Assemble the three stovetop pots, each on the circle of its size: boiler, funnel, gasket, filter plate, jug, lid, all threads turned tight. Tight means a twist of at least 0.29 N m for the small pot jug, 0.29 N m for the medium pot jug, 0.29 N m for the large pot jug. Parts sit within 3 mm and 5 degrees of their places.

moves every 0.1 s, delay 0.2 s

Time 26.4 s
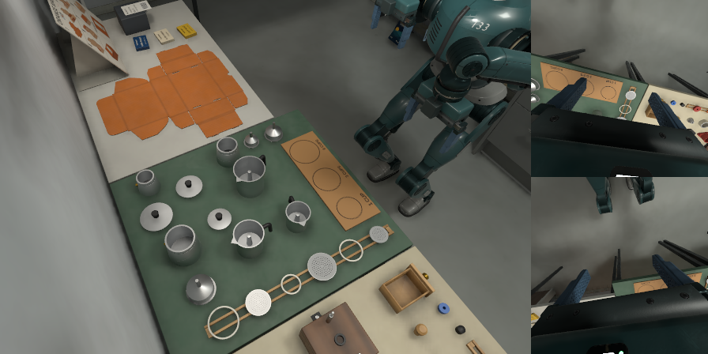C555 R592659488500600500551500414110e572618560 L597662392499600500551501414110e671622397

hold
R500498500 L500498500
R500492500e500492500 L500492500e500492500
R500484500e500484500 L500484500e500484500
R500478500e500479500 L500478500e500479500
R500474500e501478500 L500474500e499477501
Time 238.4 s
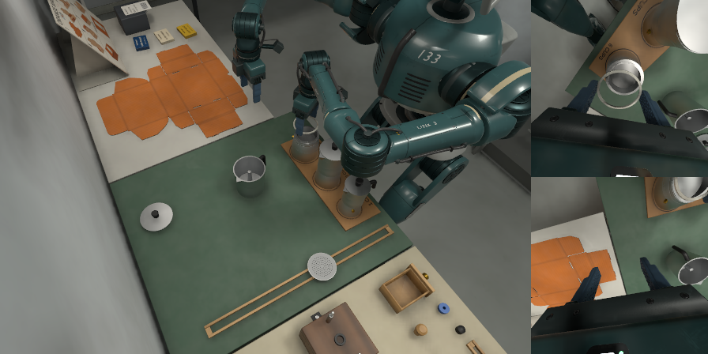C555 R489682451500600500548500412070e506629525 L530694431500600500446500416074e549636359

hold
L501505498499500499500
L501509495498500497500
L501510494498500496500
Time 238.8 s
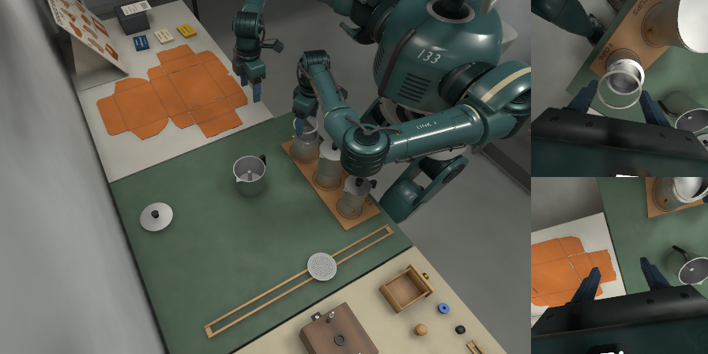C555 R489682452500600500548500412070e506629525 L530695432500600500446500416074e549636359

L501510494498500496500
L501509495497500496500
L501507497498500497500
L501504498
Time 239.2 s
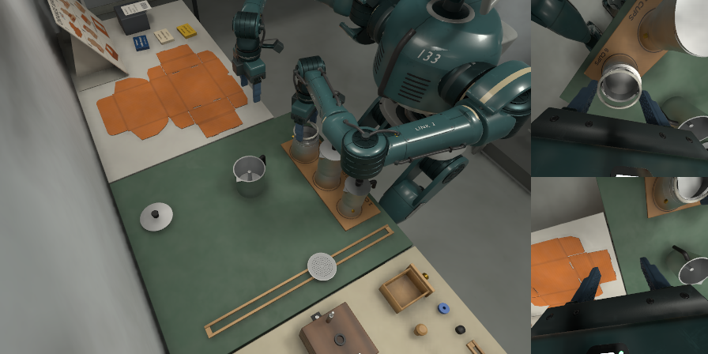C555 R489682452500600500548500412070e506629525 L531699429505600497446500416074e549638359

L501503499
L502502499
L502501499
L502501499501500502500
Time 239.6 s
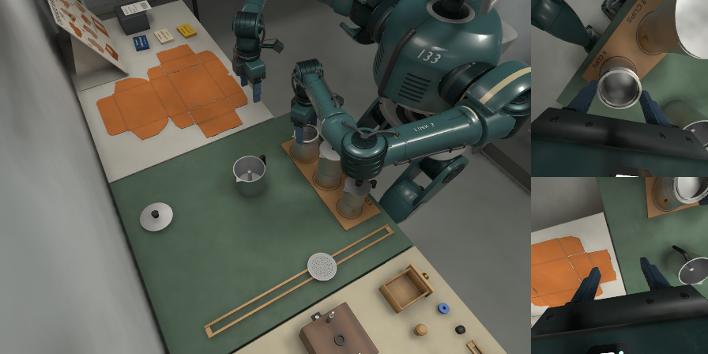C555 R489682452500600500548500412070e506629525 L532701428507600495446500416074e549640359

L502502499502500504500
L501503499503500505500
L500503499503500505500
L500502500502500503500
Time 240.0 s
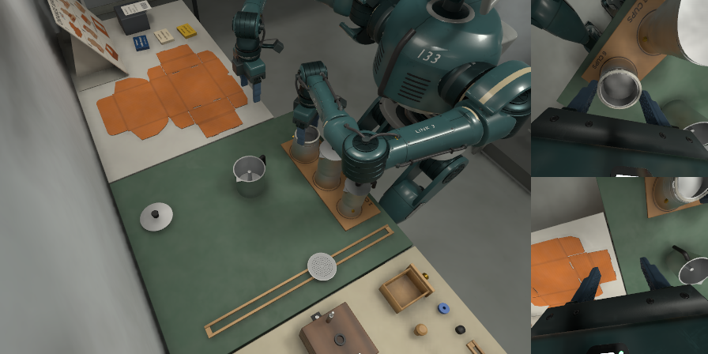C555 R489682452500600500548500412070e506629525 L532702428502600498446500416074e550640356

hold
hold
L500501500
L499500501500500500513
L499499501
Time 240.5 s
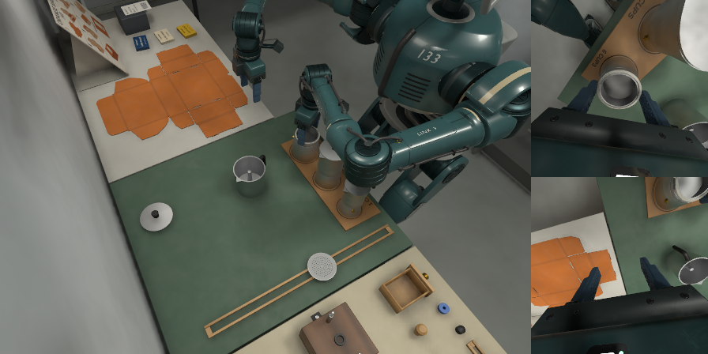C555 R489682452500600500548500412070e506629525 L532702428499600500446500416074e550640355

hold
hold
L500499500
L500493500
L500486498
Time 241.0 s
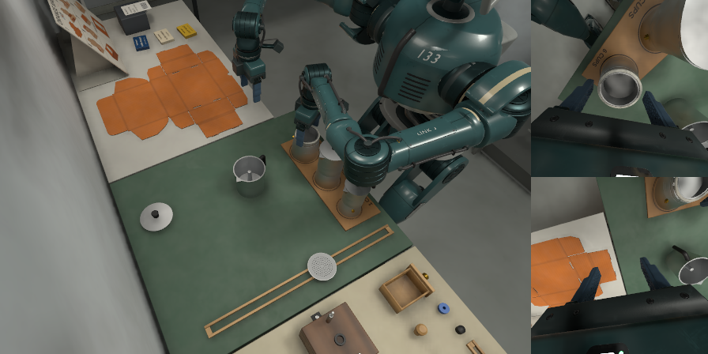C555 R489682452500600500548500412070e506629525 L532702428499600500446500416087e550640355

L498483490500498500500
L495485480500496500500
L491491463500490500500
L488498447500484499500
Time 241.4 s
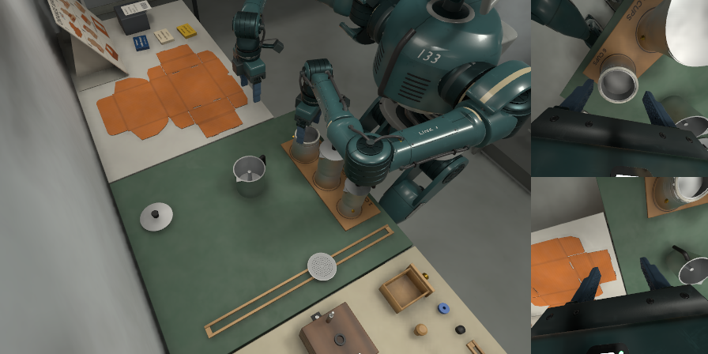C555 R489682452500600500548500412070e506629525 L531696425499600500448500415087e551637351

L486503440500481499500e524498458
L486506441500481500500e526498461
L488508440500481500500e528501464
L491510440500481500500e530503466
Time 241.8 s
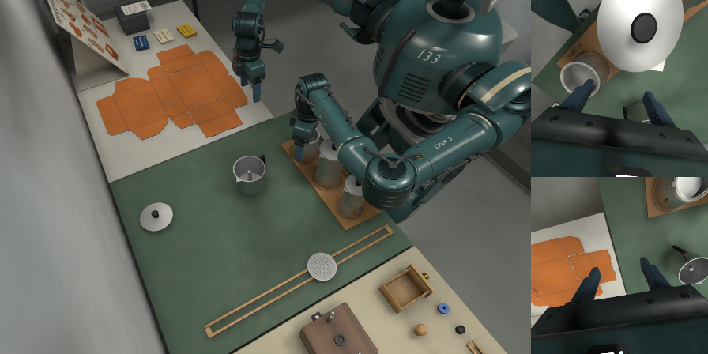C555 R489682451500600500548500412070e506628525 L527695406500600500465500406087e558636338

L495510439499481500500e531501469
L499509440499481500500
L505510441500481500500
L510512440500481500500
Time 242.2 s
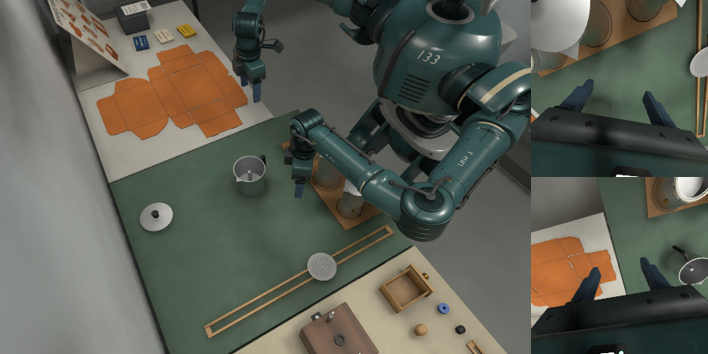C555 R489682451500600500548500412070e506629525 L523699380500600500494500400087e572637323

L516511442500481500500
L520512445500482500500
L523516447499482499500e541501483
L522519451499482499500e535501488
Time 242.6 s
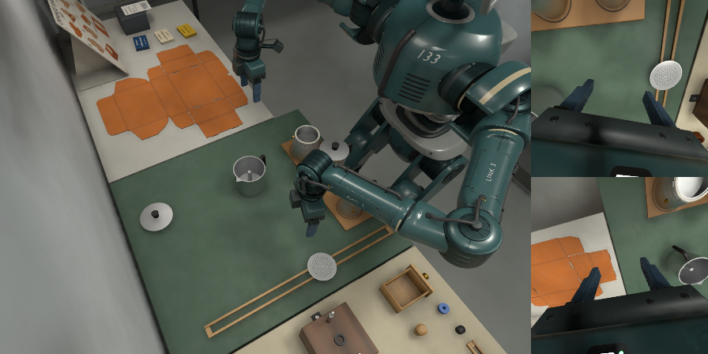C555 R489682451500600500548500412070e506629525 L528704351500600501526501403087e593639309

L516522465500487500500e525505493
L510522479500493500500e513505497
L503513491499497500500e505503499
hold
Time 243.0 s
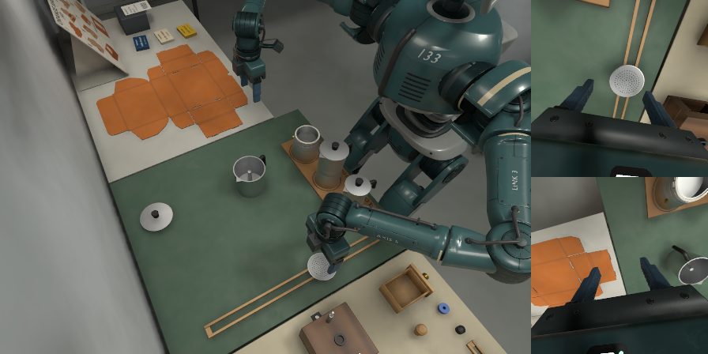C555 R489682451500600500548500412070e506629525 L536712334500600500546500411087e603640306

L500500501500500500500
hold
L500501500
L500508499
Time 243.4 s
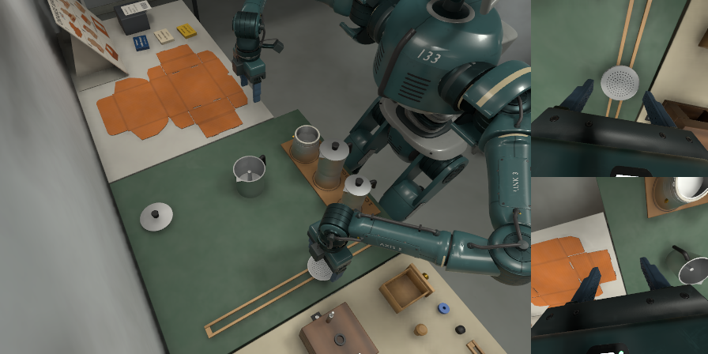C555 R489682452500600500548500412070e506628525 L537715332500600500548500412087e605641306

L501515500
L502516500
L501512500
hold
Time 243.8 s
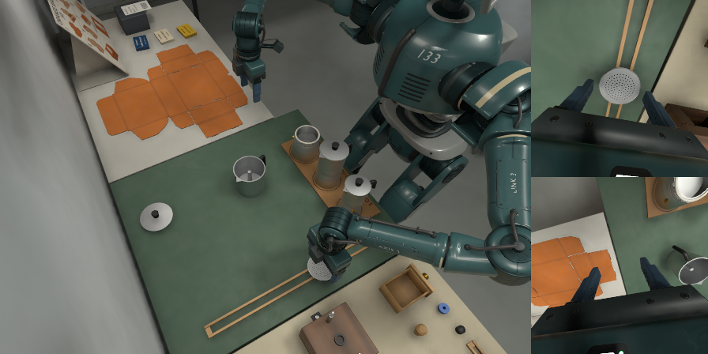C555 R489682451500600500548500412070e506629525 L537719332500600500548500412087e604642306

L500502500
L500500500500500500484
hold
hold
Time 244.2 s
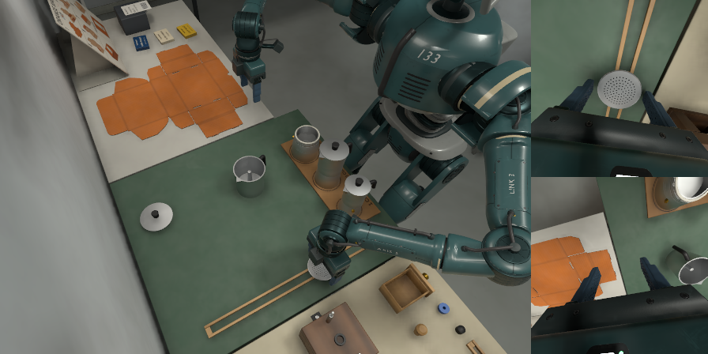C555 R489682452500600500548500412070e506629525 L537721331500600500548500412084e604644306

hold
hold
L500500500500500500496
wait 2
L492483507500500500504
L482468516
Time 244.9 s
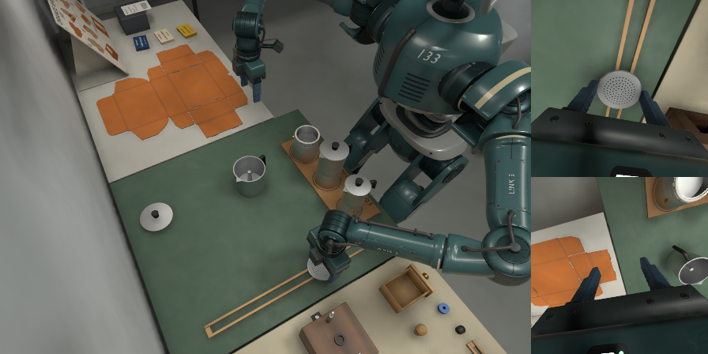C555 R489682452500600500548500412070e506629525 L537721331500600500548500412074e604644306

L469467528
L459474537e454493517
L455479543e447493524
L458482547e450495528
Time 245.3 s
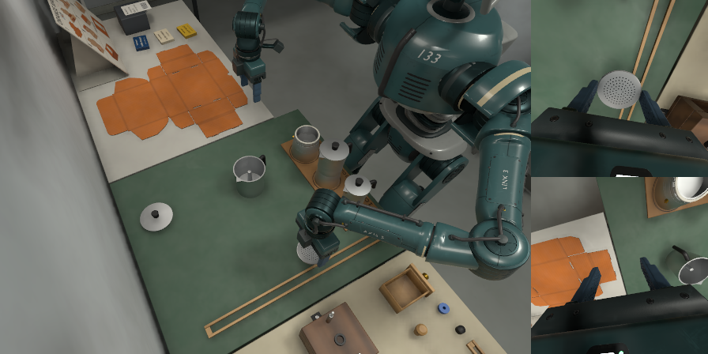C555 R489682451500600500548500412070e506628525 L525709343500600500548500412074e591641310

L468482554e456496529
L479482559e462494529
L493484562
L503485563
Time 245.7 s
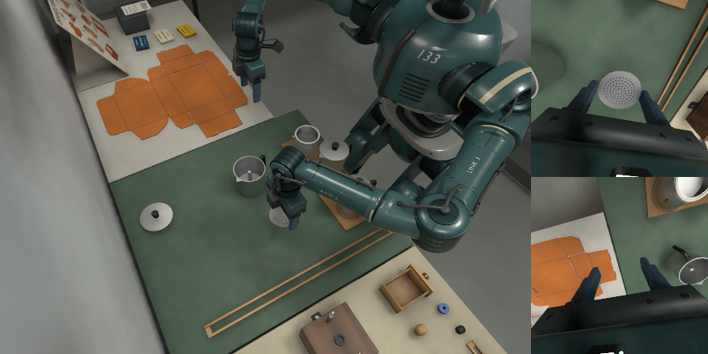C555 R489682452500600500548500412070e506629525 L511701366500600500548500412074e572638323

L513487562
L519487562
L523488561e479495528
L526490561e479494531
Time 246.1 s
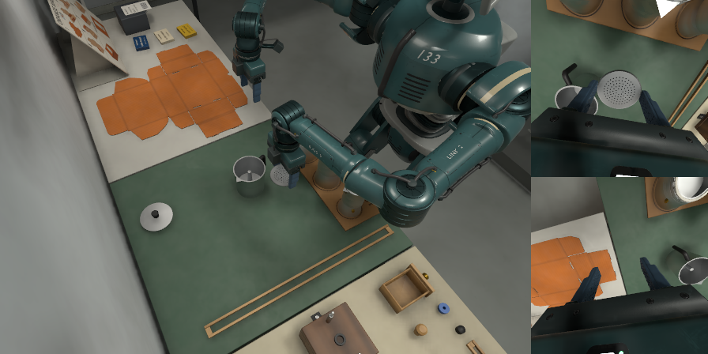C555 R489682451500600500548500412070e506629525 L515695393500600500548500412074e561637334

L526493560
L525496557
L519503544
L512510528
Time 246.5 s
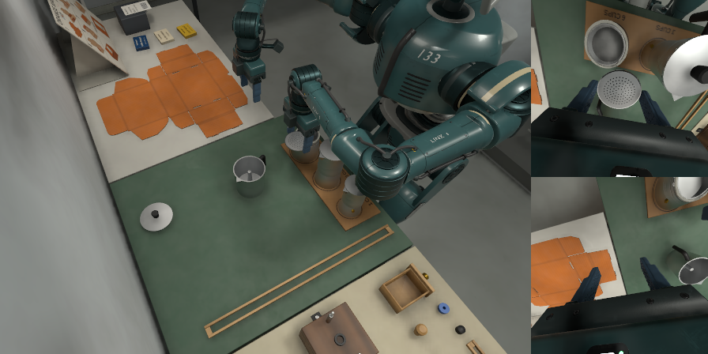C555 R489682452500600500548500412070e506629525 L526691419500600499548500412074e552635349

L506508513
hold
L500500500
hold
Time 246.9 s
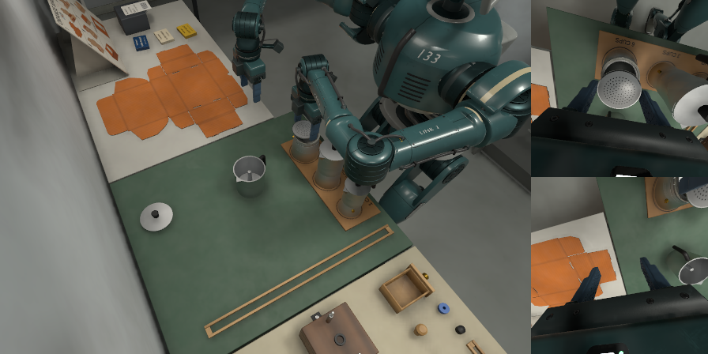C555 R489682451500600500548500412070e506629525 L529694426500600500548500412074e550637354

L500501500
L503504502
L506507504
L507508505
L505508503
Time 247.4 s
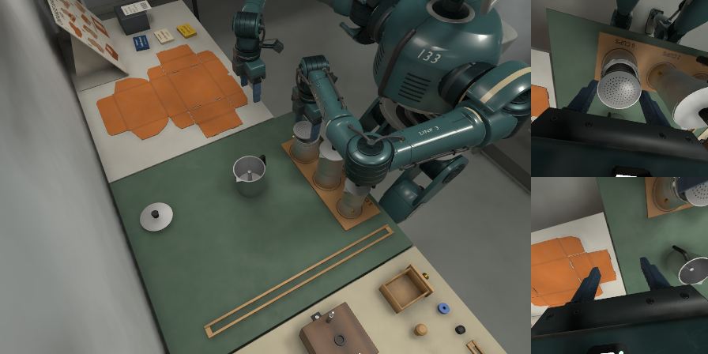C555 R489682452500600500548500412070e506629525 L531696427500600500548500412074e550638355

L503508502
L502507501
L500506500
L499504499
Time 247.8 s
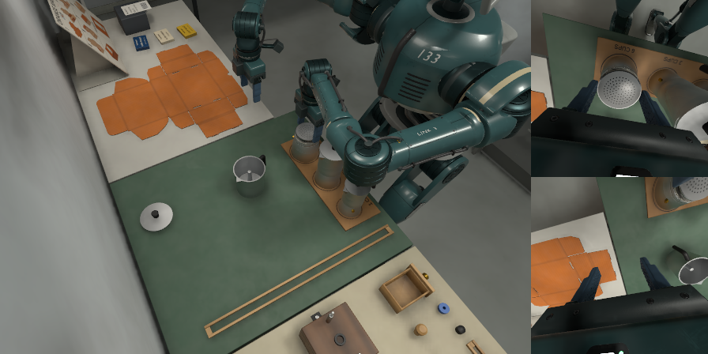C555 R489682452500600500548500412070e506629525 L532699428500600500548500412074e550640356

L499504499
L499504499
hold
hold
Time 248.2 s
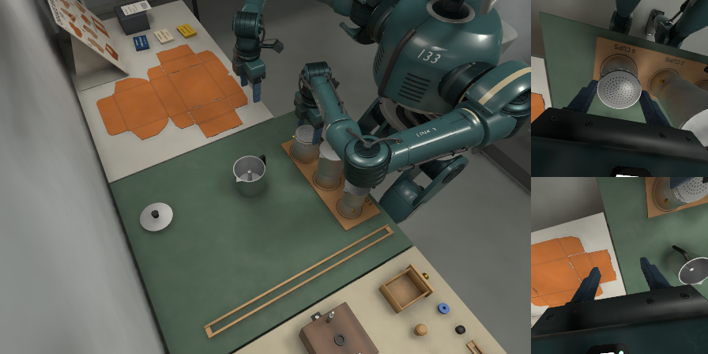C555 R489682452500600500548500412070e506629525 L532701428500600500548500412074e550641355

L500500500
L500500500500500500513
hold
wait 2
R501501500499502499540
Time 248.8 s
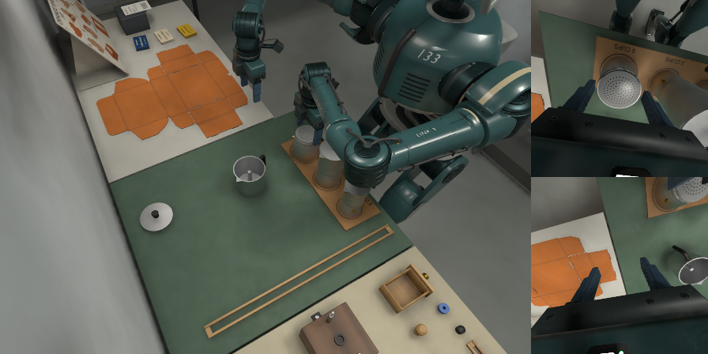C555 R489682452500600500548500412070e506629525 L532701428500600500548500412087e550641355

R507506499494509496500
R514511497488517493500
R520515496484524490500
R522517495482527486500
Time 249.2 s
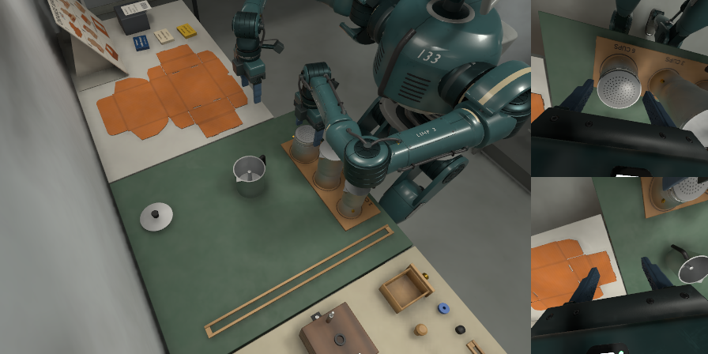C555 R491684451504600494539493408083e509630529 L532701428500600500548500412087e550641355

R522517495483527483500
R522516495484527481500 L500498500
R522515495485526479500 L500492500
R523515495485525477500 L499485499
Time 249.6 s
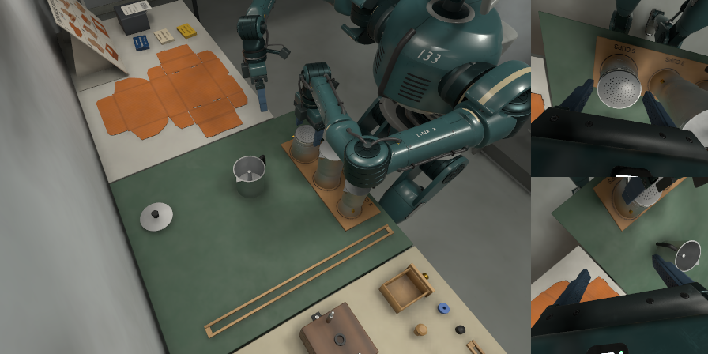C555 R500691449517592465496465406110e519634540 L532701428500600500548500412087e550641355

R522515496486523476500 L494478496e500486495
R522515496487521474500 L486474490500497500521e501484493
R522514495487519472500 L469477478500490500500e503485489
R521514495488518470500 L455485466500484500500
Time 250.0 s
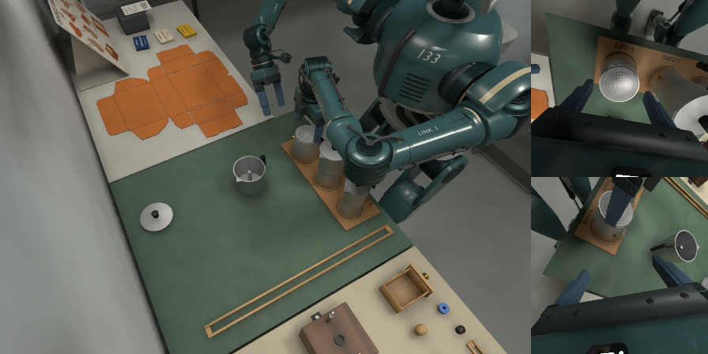C555 R510698447529573438450457425110e527634546 L530693427500600500548500412087e550636354

R520513495489516469500 L448494461500481500500
R520512495490514468500 L445502459500480500500
R518512495491511470500 L446508460500480500500
R515511493492508474500 L448512462500481500500e497504508
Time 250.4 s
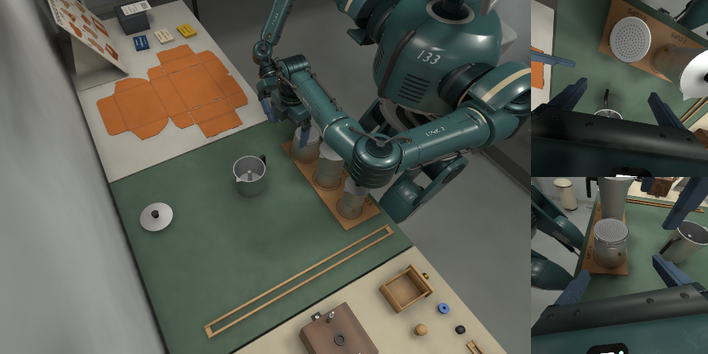C555 R519704445537546419417477449110e527638546 L511688412500600500568500427108e552634349

R513512488495504484500 L459516470499485501500e496503510
R512513485498501494500 L474518480499490501500
R508509490 L488512491
L496504498
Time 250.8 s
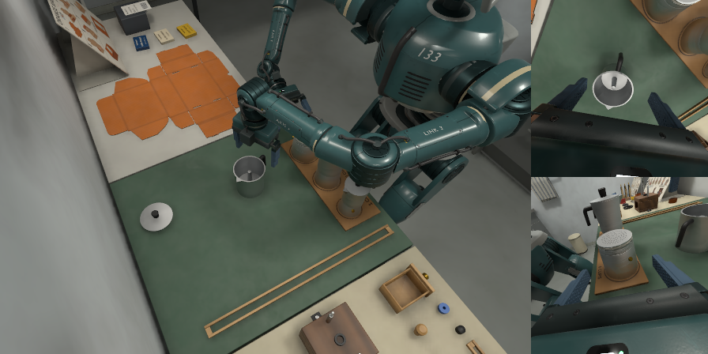C555 R526710441540526412409500458110e523645541 L491694398501600500584499446108e551636353

R500500500
hold
L500500500
hold
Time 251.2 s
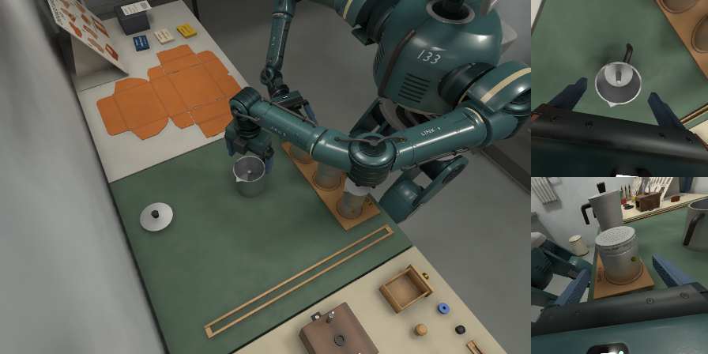C555 R527711439540526412409500458110e522646541 L489695396500600500585500448108e551637353

R502501494 L499506500
R507504484e492506491 L498517499
R511507477e489510487 L498523499
R511508475 L499520499
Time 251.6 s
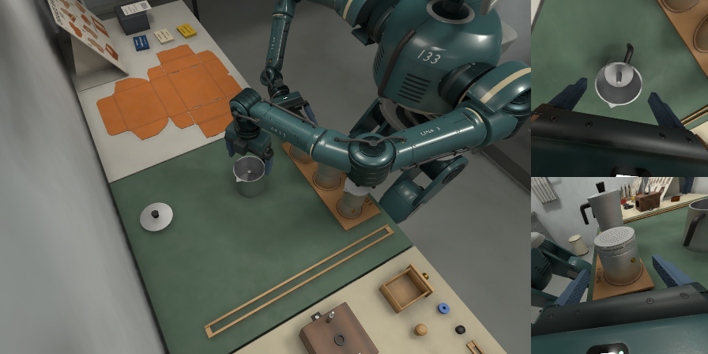C555 R528712436540526412409500458110e521647539 L489699396500600500585500448108e551638354

R510507479 L500513500
R507504485
R504502491
R502501496
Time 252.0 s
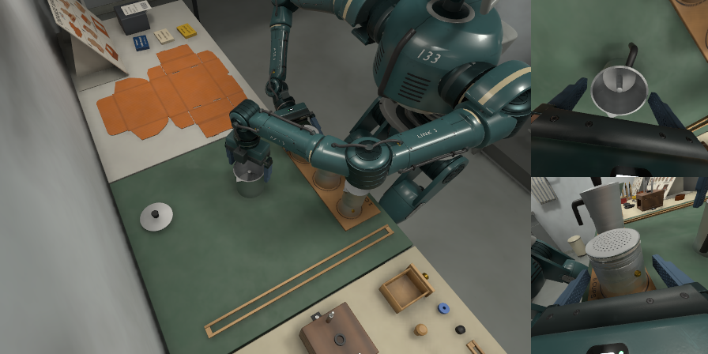C555 R533714427541526412409500458110e517653534 L489705396500600500585500448108e551641355

L500500500
hold
R500500500500500500460 L500500500500500500477
R499500500500500500460
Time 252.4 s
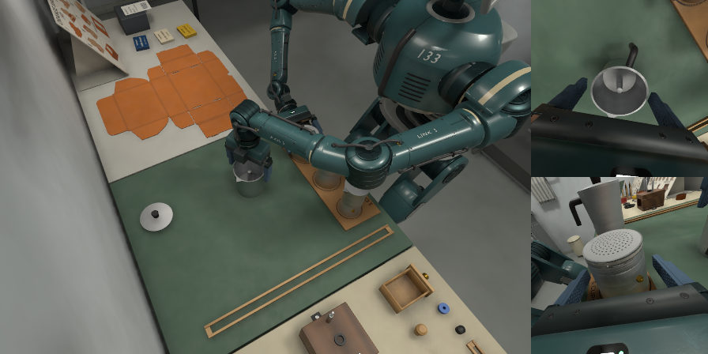C555 R533715426540526412409500458110e517653533 L489705396500600500585500448108e551641355

R500500500500500500460
R500500500500500500460
R500500501500500500460
R500500501500500500490
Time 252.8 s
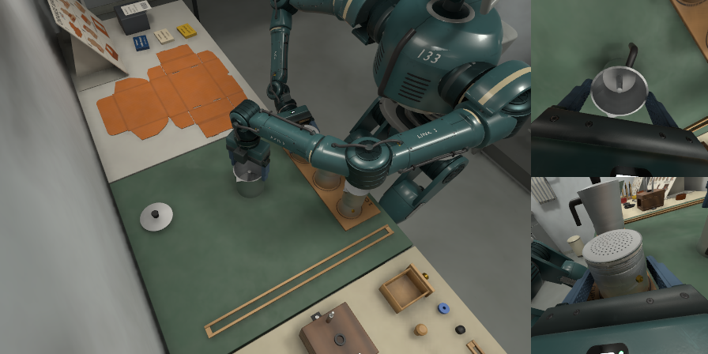C555 R533715426540526412409500458086e517653533 L489705396500600500585500448091e551641355

R500500501500500500490 L500500500500500500492
R499500501500500500490
hold
hold
hold
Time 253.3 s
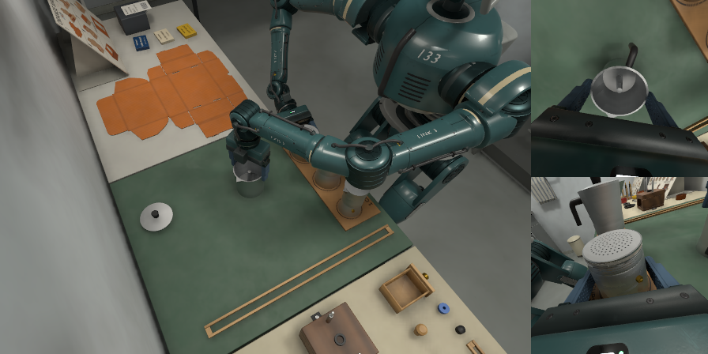C555 R533715426540526412409500458085e517653533 L489705396500600500585500448091e551641355

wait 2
L505484503500500500490
L512467507
L523459513
L534461517
L540464520e505481486
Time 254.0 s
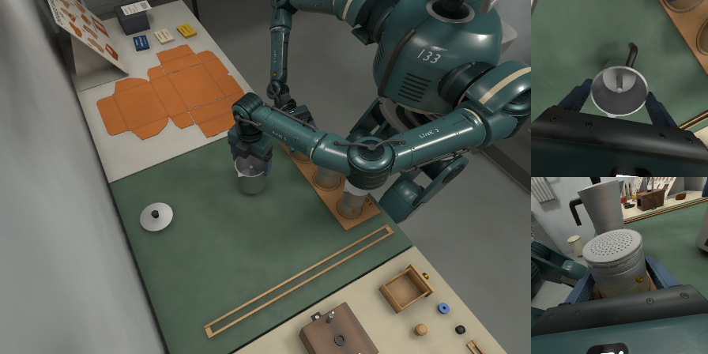C555 R533715427540526412409500458085e517653533 L492696398500600500585500448091e552636351

L543466522e504482489
L544470522e503484494
L542474522
L533485517
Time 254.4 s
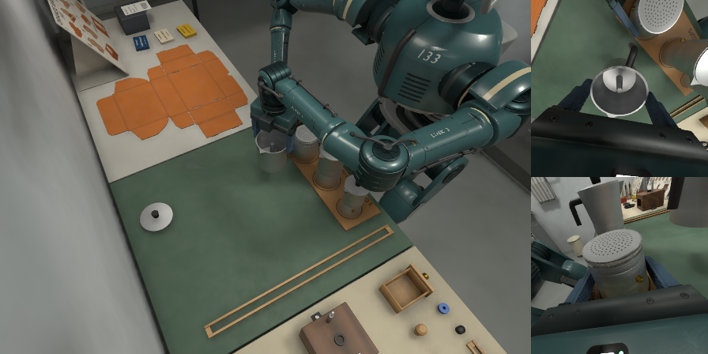C555 R533715427540526412409500458085e517653533 L507682406500600500585500448091e553631346

L523496513
L512501507
hold
hold
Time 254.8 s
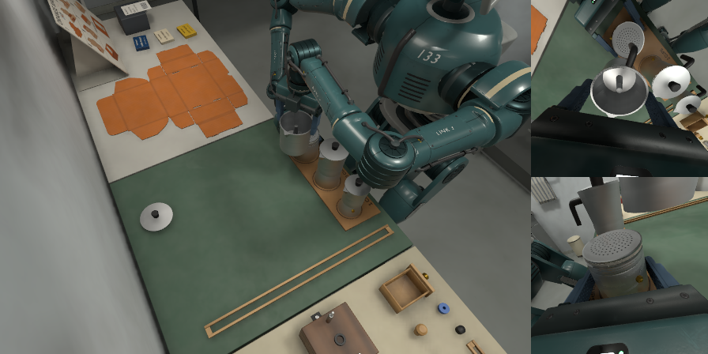C555 R533715427540526412409500458085e517653533 L523675414500600500585500447091e554628346

hold
L507504511502500499500
L513509523504500498500
L515509526505500497500
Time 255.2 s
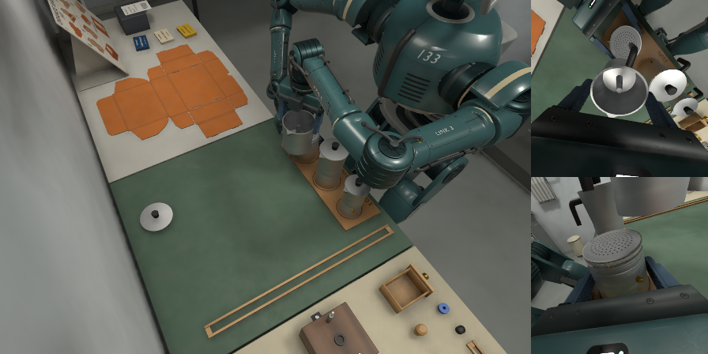C555 R533715427540526412409500458085e517653533 L524676415501600501585500448091e553628346

L513507523505500496500
L509505516505500497500
L505504510504500498500
L502503504
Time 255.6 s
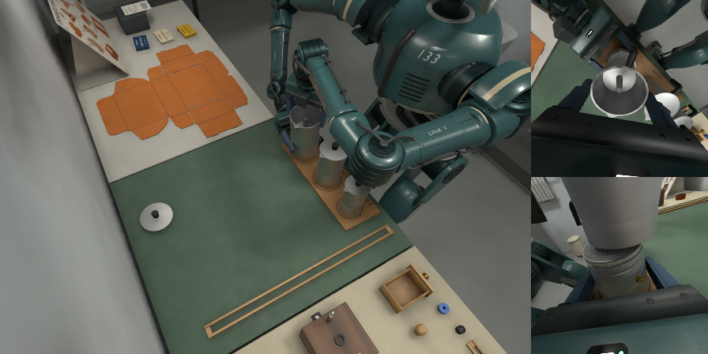C555 R533715427540526412409500458085e517653533 L529680424505600507585499448091e552632350

L501503501
L501502501
L502502503499500501500
L502502504497500502500
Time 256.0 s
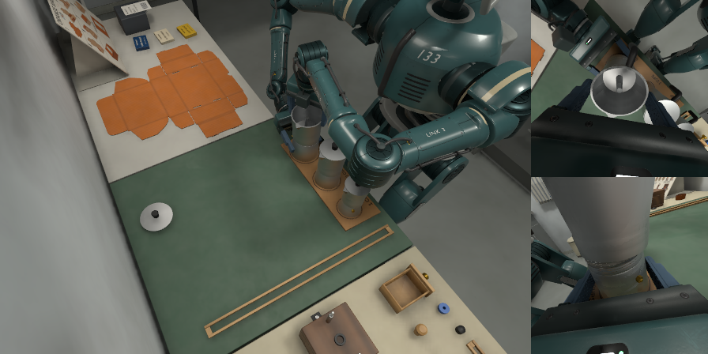C555 R533715427540526412409500458085e517653533 L530681426506599510585500448091e552634350

L502501504495500503500
L503502504494500503500
L503504503495500503500
L501502502497500503500
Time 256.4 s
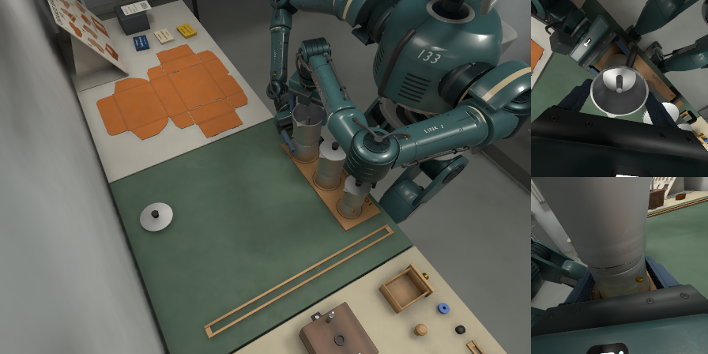C555 R533715427540526412409500458085e517653533 L531682428503600503585499448091e550632354

hold
hold
L500500500
L500502500500503500500
L500502500500521500500
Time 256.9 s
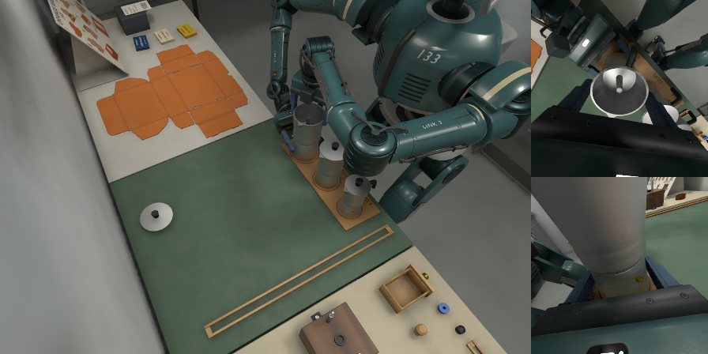C555 R533715426540526412409500458085e517653533 L531683428500600500585500448091e550632356

L499502500500541500500e500497499
L499502499500550500500
L499502500501551500500
L499502500501552500500
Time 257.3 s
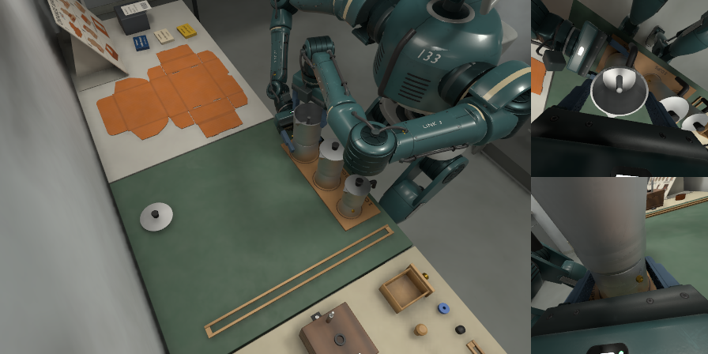C555 R533715426540526412409500458085e517653533 L532683429501600500558500419091e550631356

L499502500500552500500
L499502500500552501500
L499502500501552501500
L499502500501552500500e500499500
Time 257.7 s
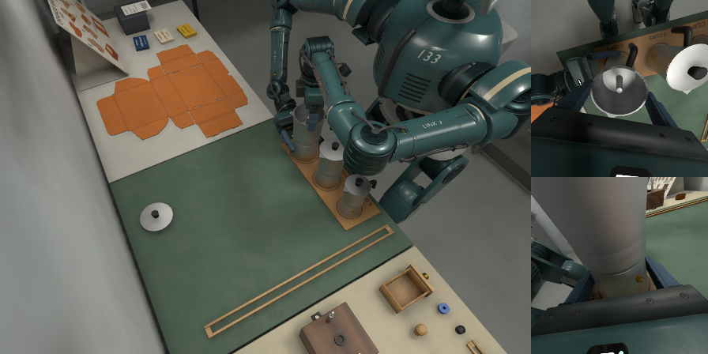C555 R533715427540526412409500458085e517653533 L532683429501600499485500401091e549632356

L499502500500552500500
L500502501500552500500
L500502500500552500500
L500502500500552500500
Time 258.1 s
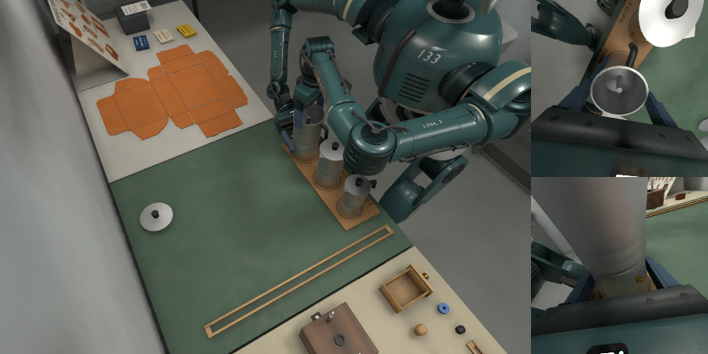C555 R533715427540526412409500458085e517653533 L531683429500600500426500432091e550631356

L500502500500552500500e500499500
L500502501500552500500
L500502501500551500500
L500502501501552500500
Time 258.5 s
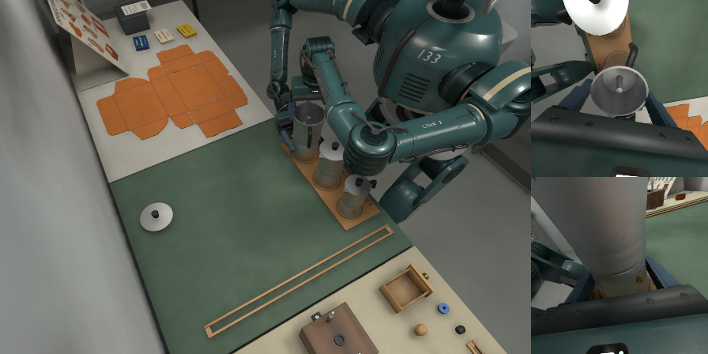C555 R533715427540526412409500458085e517653533 L531683428500600500401500512091e550631356

L500502501501552500500
L501502501500552501500e500498499
L501502501500552501500
L501502500501552500500
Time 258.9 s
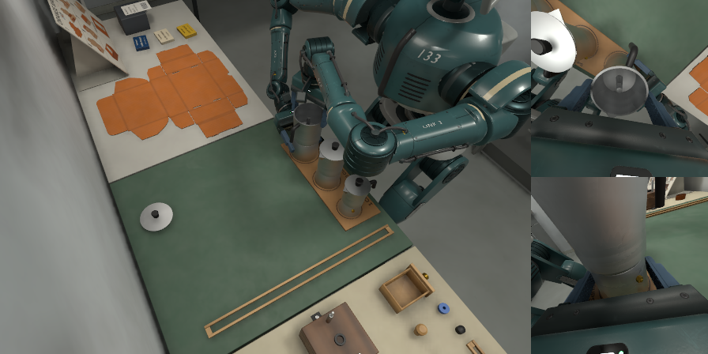C555 R533715427540526412409500458085e517653533 L531684428500600500437500578091e550631356

L501502500501552500500
L501502500500552500500
L501502500500552500500
L501502500500551500500e500498500
